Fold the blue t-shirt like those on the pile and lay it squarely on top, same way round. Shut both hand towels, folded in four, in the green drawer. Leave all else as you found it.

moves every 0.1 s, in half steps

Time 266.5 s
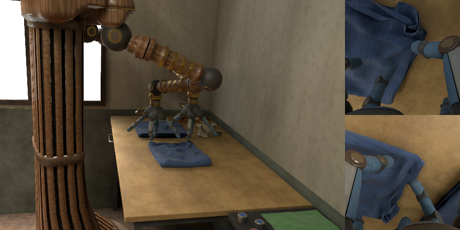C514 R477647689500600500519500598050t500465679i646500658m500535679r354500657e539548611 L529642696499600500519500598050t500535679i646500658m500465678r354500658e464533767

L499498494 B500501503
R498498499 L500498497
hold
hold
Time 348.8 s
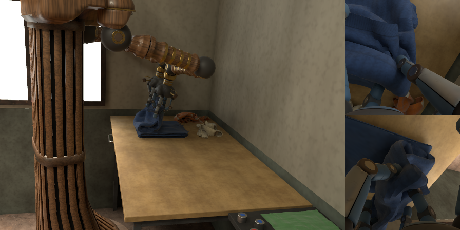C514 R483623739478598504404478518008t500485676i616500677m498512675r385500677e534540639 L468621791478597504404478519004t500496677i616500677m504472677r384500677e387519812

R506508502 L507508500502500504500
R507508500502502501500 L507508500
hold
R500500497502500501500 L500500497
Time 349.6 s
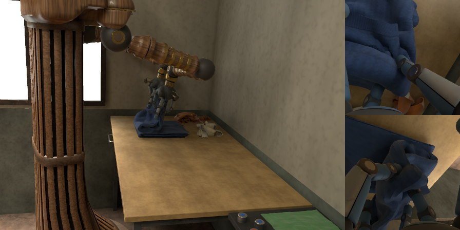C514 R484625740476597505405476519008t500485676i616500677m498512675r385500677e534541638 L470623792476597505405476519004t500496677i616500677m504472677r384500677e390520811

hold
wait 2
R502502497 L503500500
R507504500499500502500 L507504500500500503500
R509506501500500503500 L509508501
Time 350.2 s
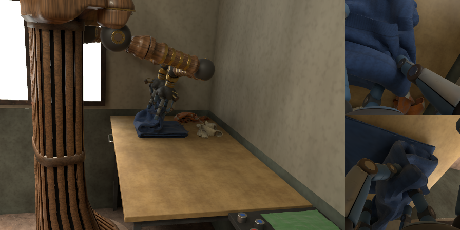C514 R485626740476597505405476519008t500485676i616500677m498512675r385500677e534542638 L470623792476597505405475519004t500496677i616500677m504472677r384500677e391521811

R510508500500500503500 L512508501500500503500e528504495
R512508501500500503500 L512506501500500503500
R512506501500500503500 L510506502
R512508501502500504500 L510508502500500503500
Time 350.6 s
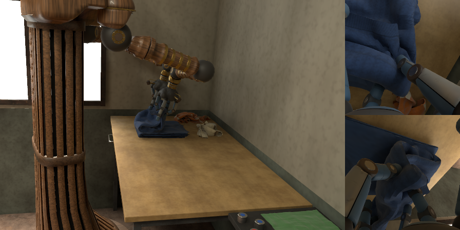C514 R487628741474596505406473519008t500485676i616500677m498512675r385500677e533543638 L473626793474596505405473519004t500496677i616500677m504472677r384500677e395521810

R512508501 L513508502502500504500
R512510501500500503500 L513510502
R512510501500500503500 L513510502503500502500
R513510502500500503500 L513510502502500504500
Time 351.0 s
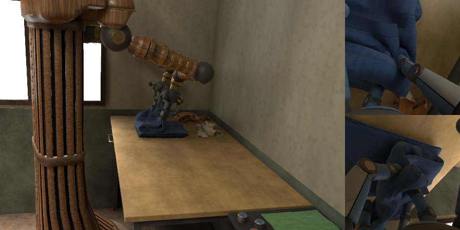C514 R490630742471596505406471519008t500485676i616500677m498512675r385500677e533546637 L476628794471596506406471518004t500496677i616500677m504472677r384500677e400523809

R513510502502500504500 L515510503
R513510502e498506503 L515512503500500503500
R513510502500500503500e497502508 L512512504502502504500
R513510502500500503500 L512510504
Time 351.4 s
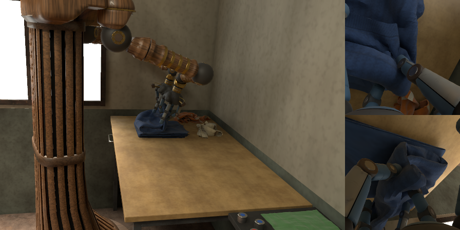C514 R493633743469595506407468518008t500485676i616500677m498512675r385500677e532547637 L479631795468595506407468519004t500496677i616500677m504472677r384500677e405525808

R513512502502500504500 L515510503500500503500
R513512502502500504500 L515512503500500503500
R514512500 L513512502502500504500e535506488
R512512501500500503500 L513512502
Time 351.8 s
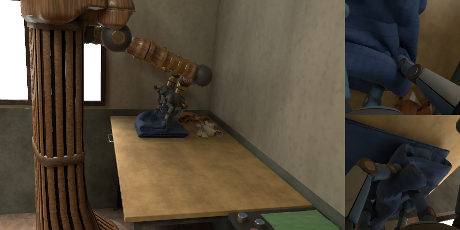C514 R496636744466594506408466518008t500485676i616500677m498512675r385500677e531549637 L482634796466594506408466519004t500496677i616500677m504472677r384500677e411527806

R512512501502500504500 L515510503503500502500
R512510501 L513512502500500503500
R514510500500500503500 L512512504500500503500
R512510501500500503500 L512510504
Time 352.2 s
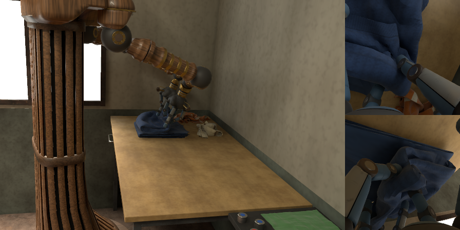C514 R499639745464593507409463518008t500485676i616500677m498512675r385500677e530551638 L485637798463593507409463518004t500496677i616500677m504472677r384500677e416529804

R512512501500502503500 L513510502503500502500
R512512501500500503500 L513510502502500504500
R512510501500500503500 L512510501
R512508501503500502500 L510510502502500501500
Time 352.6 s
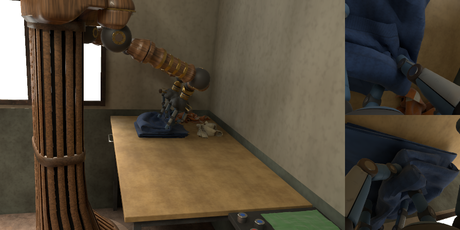C514 R502642746461592507410461518008t500485676i616500677m498512675r385500677e529553639 L488640799461592507410461518004t500496677i616500677m504472677r384500677e420531801

R510508500 L510510502503500502500
R510510500502500501500 L509508501
R508510499500500503500 L509506501500500503500
R507508500500500503500 L509508501
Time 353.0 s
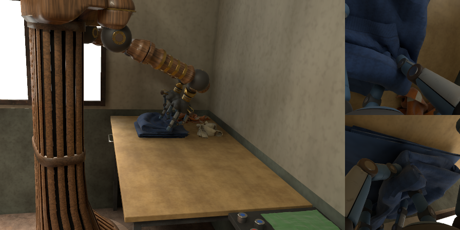C514 R504644747460591508411459517008t500485676i616500677m498512675r385500677e528555639 L490642800459591508411459518004t500496677i616500677m504472677r384500677e424533799

R507506500 L509508501502500501500
hold
hold
hold
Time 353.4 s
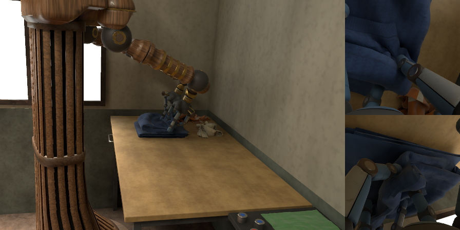C514 R505645747459591508411458517008t500485676i616500677m498512675r385500677e527556640 L492644800459591508411458518004t500496677i616500677m504472677r384500677e426534798

hold
L500498497
hold
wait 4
R502500497t500507496i502500499m502490493r498500499 L501498498500500500500t500493496i502500499m496514494r498500499
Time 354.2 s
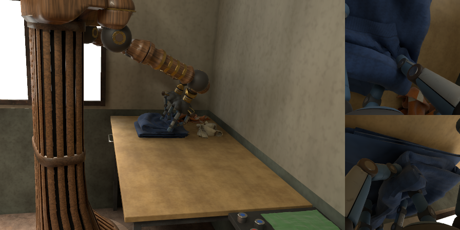C514 R505645747459591508411458517008t500485676i616500677m498512675r385500677e527556640 L492644800459591508411458518004t500496677i616500677m504472677r384500677e426534798

R506500499t500499499i512500494m502500498r487500493 L504500498t500507501i513500493m496508497r488500494
R506500499t500489502i519500490m502512502r479500487 L506500499t500522502i517500491m496501501r477500487
R506498499t500485503i523500486m502517504r474500483e498494510 L506500499t500529500i527500482m496497502r478500487
R506498499t500486503i519500487m502517504r481500487 L506500499500500500500t500529499i521500485m497495503r484500489
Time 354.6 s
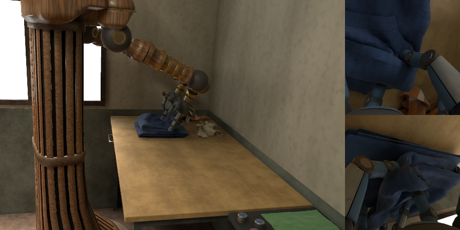C514 R506646747459591508411458517019t500479677i629500670m499518676r370500669e527555640 L493644800459591508411458518015t500509679i629500671m501474677r369500669e427535797

R506498499t500493501i513500490m502513503r488500491 L504500498m498495502r489500491
R504500498t500499500i507500494m501504501 L504498498t500507500m500498501
R505500496 L504498498t500500501i501500499
R507500497m500498500 L506500499t500499500m501503499
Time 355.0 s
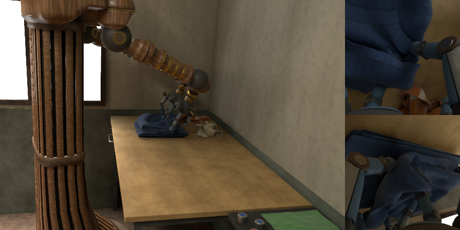C514 R508646748459591508411458517042t500470679i645500659m500531679r355500658e527555641 L494645800459591508411458518042t500531679i646500657m500469679r355500658e428536796

R506500499i502500498 L506500499t500494498i498500502m500511496r503500503
R504498498 L504498498501500498500t500490495i494500506m500518492r508500506
R504498498500500497500 L504498498501500496500t500492497i493500506m500514494
R506498499499500494500i503500497 L503498500499500494500t500497499i492500506m500505498r508500506
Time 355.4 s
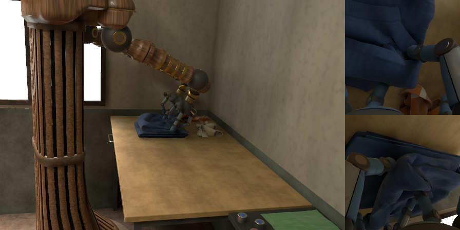C514 R509646748460591508411459517041t500470679i644500660m500530679r354500658e527555641 L495645801460591508411459518020t500523675i641500662m500483674r361500663e429536796

R506500499499500494500 L503498500499500494500t500502502i492500506m500498502r508500506e504498498
R506500499499502494500 L506498499499500494500t500503502i492500506m500495503r508500505
R507498497499502494500 L508498499499500494500i492500505r508500505
R507498497500500493500 L507498497499500494500i496500502m500497502r504500503
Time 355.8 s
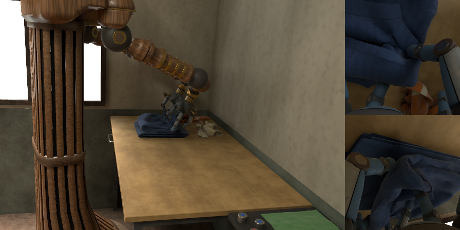C514 R511646748463593507409463519040t500470679i643500660m500530679r354500658e527553642 L497645801463593507409463518026t500525677i632500669m500480676r370500669e428535797

R508498499500500493500 L507498497499500494500t500501501i500500499m500498502r498500499
R507498500499500494500 L508498499500500493500t500502501i505500497m500498501r495500497
R507498500499500494500 L507498500500500493500t500501501i506500496r493500495
R508498499499500494500 L507498500499500494500i506500496m500499500r493500495
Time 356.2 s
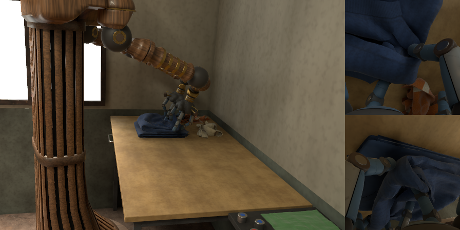C514 R513646749468594507407467519041t500470679i643500660m500530679r354500658e527552643 L499646801468594507407467518030t500527678i634500667m500477678r367500668e426535798

R508498499499500494500 L510498500497500493500i505500496r494500495
R510500497500500493500 L511498498497500493500i505500496r495500496
R511500498500500493500 L510498500500500493500i504500497r496500497
R510498500499500494500 L510498500500500493500i503500498r497500498
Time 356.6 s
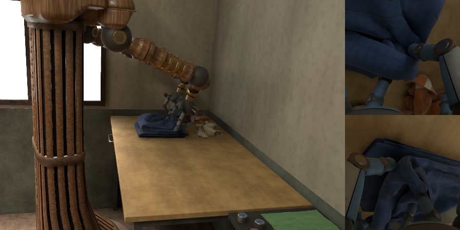C514 R515647749472596506406472519041t500470679i643500660m500530679r354500658e528551643 L502646802472596505406472519031t500527678i640500663m500477678r360500662e425536798

R510498500497500493500 L510498500499500494500r498500498
R513498499497500493500 L513500499499500494500i502500499r499500499
R513498499499500494500 L513500499499500494500r499500499
R513498499499500494500 L513498499499500494500
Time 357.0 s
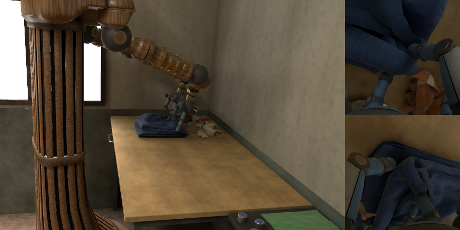C514 R518647749476597504405476519041t500470679i643500660m500530679r354500658e527549645 L505646802476597504405476519031t500527678i643500660m500477678r358500661e425536798

R513498499500500493500 L513498499500500493500i501500499r499500499
R513498499500500493500e497490515 L512498501500500493500
R513498499499500494500 L512498501499500494500
R512498501499500494500 L513496499499502494500
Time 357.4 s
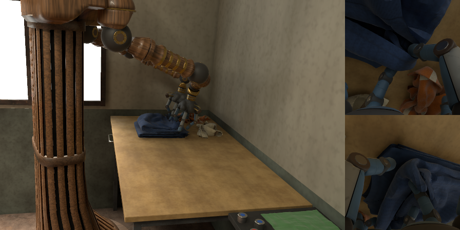C514 R522647750481598504404480519041t500470679i643500660m500530679r354500658e527547647 L508646803480598504404480519031t500527678i643500660m500477678r358500660e424537798

R510498500 L513498499499502494500
R507498497 Li499500500
hold
hold
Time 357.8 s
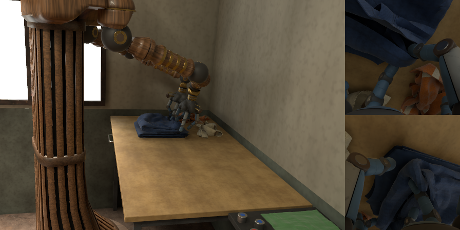C514 R523647750482598504404482519041t500470679i643500660m500530679r354500658e527547647 L510646803483598503404482520030t500527678i642500660m500477678r358500660e424537798

L500496497
hold
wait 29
R506498499500500497500 L506498499
R512500501 L512500501500498497500
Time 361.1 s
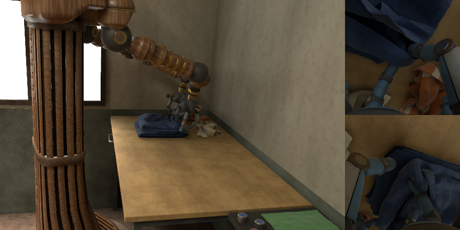C514 R523647750482598504404482519041t500470679i643500660m500530679r354500658e527547647 L510646803483598503404482520030t500527678i643500660m500477678r358500660e425537798

R516500501500500497500 L514500500e520502489
R516500501 L515500503
R516498501500500497500 L517498504501500498500
R516498499501500496500 L516498501501500496500t500502500i503500498m500495501r497500498
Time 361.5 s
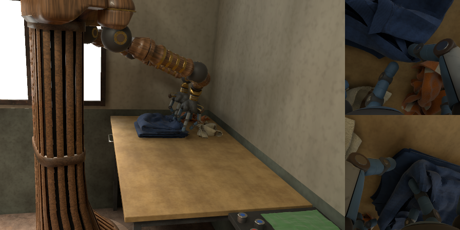C514 R528647751484599503403484520041t500470679i643500660m500530679r354500658e526547649 L514647805484599503403484519030t500527678i643500660m500477678r358500660e428538796

R516498499501498496500 L516496499t500503500m500494501
R517498500 L516496501500500497500i503500498r497500498
R518498503 L518498503
R519498501 L519498501
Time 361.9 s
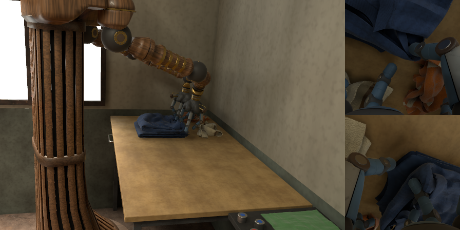C514 R532647752486599503403486519040t500470679i643500660m500530679r354500658e525546651 L518647805486599502403486519039t500530678i646500657m500471679r354500657e430538795

R522496500 L522496500501500498500
R522494500 L520494502
R519492501e490492522 L519492501
R517492500 L520492499
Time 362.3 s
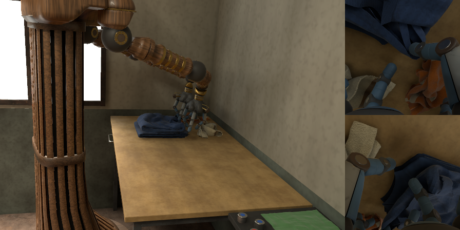C514 R537647753486599503403486519040t500470679i643500660m500530679r354500658e525545653 L523646806486599502403486519039t500530678i646500657m500471679r354500657e434539792

R512490496 L516490499
R506490495 L510488497
R505484493 L508484496
R505478493 L506480495
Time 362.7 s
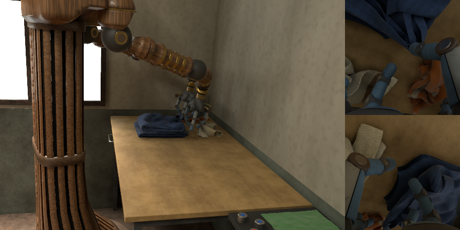C514 R539645753486599503403486519040t500470679i643500660m500530679r354500658e525544652 L526644806487599503403486519039t500530678i646500657m500471679r354500657e437538790

R505474493 L503476495
R503472495 L503474495e512486494
R502472494 L502472494
R502472494 L502472494
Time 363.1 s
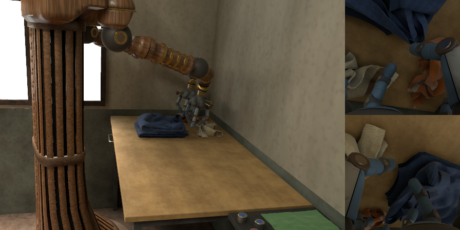C514 R540639752486599503403486519040t500470679i643500660m500530679r354500658e527541651 L527639806487599503403486519039t500530678i646500657m500471679r354500657e437535791

R500476493 L501474496500500503500
R499476494500500503500 L501476496501500506500
R501476496501500506500 L499478494501500506500
R499478494501500508500 L497478493501500506500
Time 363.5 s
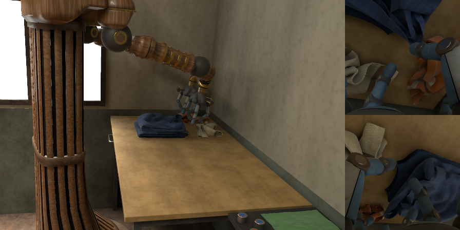C514 R540634752484599503403484519040t500470679i643500660m500530679r354500658e529540649 L527634805484599503403484519039t500530678i646500657m500471679r354500657e439532791

R497478493501500508500 L497476493503500507500
R497478493503500507500 L497476493503500507500
R495478494501500506500 L496478492503500507500
R493478493501500506500 L493478493500500507500
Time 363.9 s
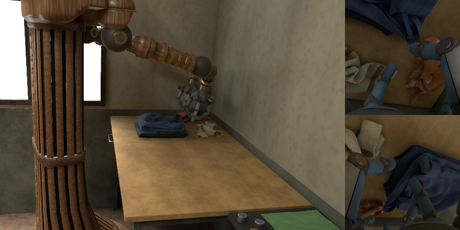C514 R540630751479598504404479519040t500470679i643500660m500530679r354500658e530539647 L526630805479598505404479519039t500530678i646500657m500471679r354500657e441530790

R493478493503500507500e502492504 L493478493500500507500
R493480493501500508500 L493480493503500507500
R493480493500500507500 L493480493503500507500
R491482491501500506500 L493480493501500506500e522490486
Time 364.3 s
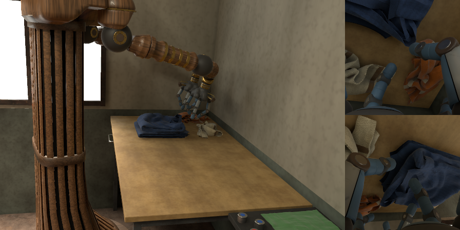C514 R538626750474596505405474518040t500470679i643500660m500530679r354500658e531537646 L525626804474596506405474518039t500530678i646500657m500471679r354500657e442528789

R493480493501500506500 L491480491501500506500
R492482490501500506500 L491480491501500506500
R490482490501500506500 L490482490501500506500
R489482492503500507500 L490482490501500506500
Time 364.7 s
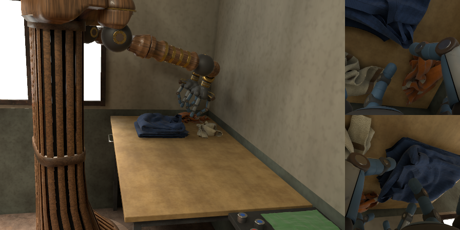C514 R536622749471595506406470518040t500470679i643500660m500530679r354500658e533537644 L523622803471595506406470518039t500530678i646500657m500471679r354500657e443525789

R491482491503500507500 L490482490501500506500
R491484491501500506500 L491484491501500506500
L495488494
hold
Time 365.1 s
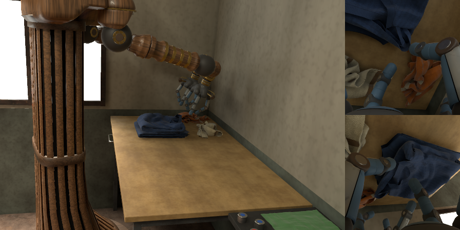C514 R535619748467594507408466518040t500470679i643500660m500530679r354500658e533537642 L522619801467594507408467518039t500530678i646500657m500471679r354500657e444524789

hold
R498498496
R498498496t500503500i503500498m500496500 L497498498t500498500m500502500
R492502497500500497500t500502500m500497499 L496502499500500497500i499500501m500504499r501500501
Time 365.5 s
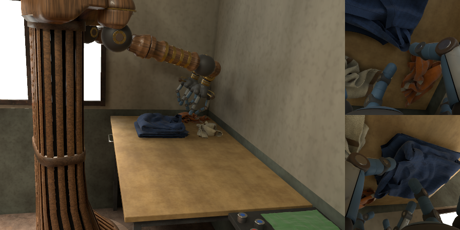C514 R535619748467594507408466518039t500471679i644500660m500530679r354500658e533537642 L522619802467594507408466518039t500529678i646500657m500471679r354500657e443524789

R487508498499500492500t500506498i500500499m500491496r503500503 L496508502500500493500t500494498i495500504m500510496r503500503
R483512500498500489500t500503500i501500499m500497500r500499500 L495512504499500492500t500499500i499500500m500502499r501500500
R482512502500500490500t500504498i499500501m500494497r502500501 L494512505498498489500t500496498i497500502m500507497r502500501
R480512501498500489500t500500501i502500499m500502502r499500499 L493514507498500489500t500502501i503500497m500495502r498500498
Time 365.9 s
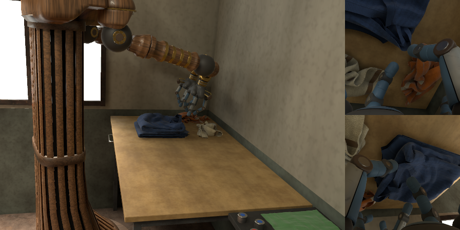C514 R532622748472596506406472518029t500475678i645500658m500524678r355500659e533537642 L521622803472596506406471518029t500526678i643500660m500477677r356500660e439525792

R481514499498500489500t500502499i500500501m500497499r499500500 L494514505496500488500
R480514501498500489500t500506497i494500505m500491496r504500504 L494514505496500488500t500502502
R480516501498500486500t500501500i499500500m500498500r501500500e493494517 L493514507498500486500
R480516501498500486500t500498502i502500498m500504502r499500499 L494516505498500486500i501500500e479508512
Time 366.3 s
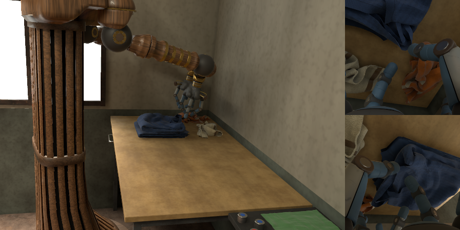C514 R528626749482598504403482519019t500480676i640500663m500518675r358500662e533536644 L520626805482598503404482519035t500527679i645500657m500473678r354500657e432527796

R480514501499500487500i508500493 L493516507498500486500e478512511
R478514500498500489500r495500496 L495514507499500487500e477516508
R480514501496500488500t500499500i505500496r496500496 L494514505498500489500
R480514501498500489500i501500499r498500498 L494514505498500489500
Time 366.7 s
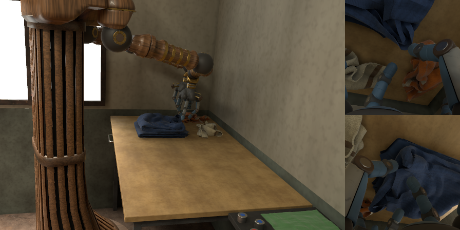C514 R524630750492600502402491519029t500476679i646500657m500524679r355500659e532536646 L519630807491600502402491519035t500527679i646500657m500473678r354500657e425529799

R483514500498500489500 L494512505496500488500
R484512499498500489500 L495510504498500489500
R483510500499500492500 L495508504499500492500
L497504500499500494500
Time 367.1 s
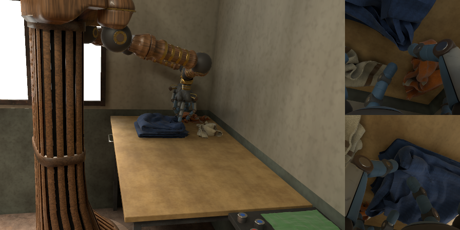C514 R521633751499600500402499519030t500476679i646500657m500525679r354500657e530535649 L519633809499600500402499519035t500527679i646500657m500473678r354500657e419532802

hold
hold
hold
R498502496 L499504494
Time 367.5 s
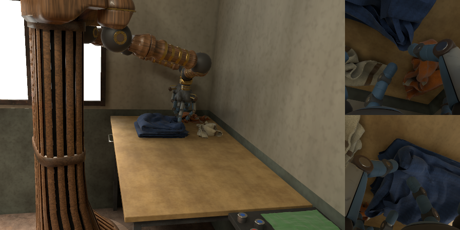C514 R521633751500600500402499519030t500476679i646500657m500525679r354500657e530536649 L519633809500600500402500519035t500527679i646500657m500473678r354500657e419532802

R498508496 L499510494
R498510496 L501512496
R500510497 L502512497
R501510496 L503514495
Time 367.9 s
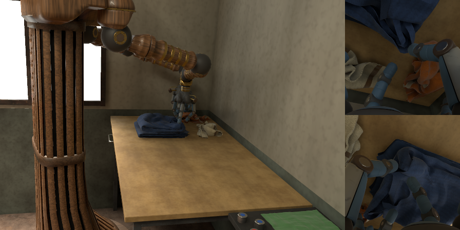C514 R520635751499600500402499519030t500476679i646500657m500525679r354500657e530537649 L519636808499600500402499519035t500527679i646500657m500473678r354500657e419534801

R499512494 L502516494
R499512494 L502516494
R498512496e493504510 L502516494
R498512496 L502516494
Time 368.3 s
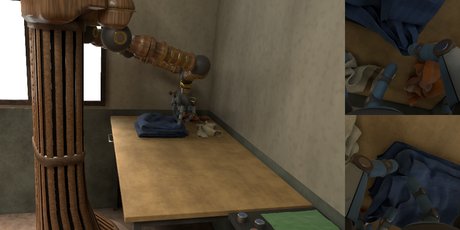C514 R521639750499600500402499519030t500476679i646500657m500525679r354500657e529538649 L520640808499600500402499519035t500527679i646500657m500473678r354500657e421537800

R498510496 L501516496e520508489
R499510494 L502516497
R499510494 L503514495
R499510494 L502512494
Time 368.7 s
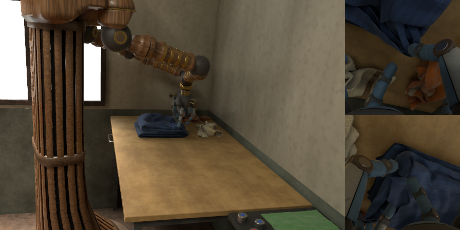C514 R520641750499600500402499519030t500476679i646500657m500525679r354500657e529539649 L521644807499600500402499519035t500527679i646500657m500473678r354500657e422538798

R498508496 L501510496
R500504497
hold
hold
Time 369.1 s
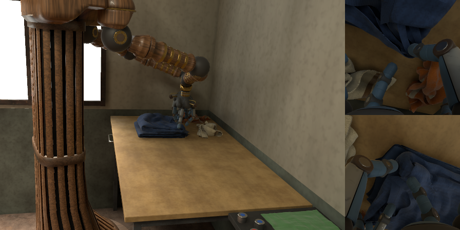C514 R521643750499600500402499519030t500476679i646500657m500525679r354500657e528540649 L521646807500600500402500519035t500527679i646500657m500473678r354500657e423539798

hold
Rt500503500m500497500
Rt500504500m500495500
Rt500505500
Rt500505500m500495500
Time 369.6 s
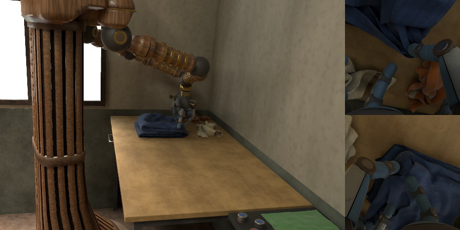C514 R521643750499600500402499519021t500480679i646500657m500521679r354500657e528540649 L521646807500600500402500519035t500527679i646500657m500473678r354500657e423539798

Rt500504500m500495500
Rt500505500m500495500
Rt500505500m500495500
Rt500505500m500494500
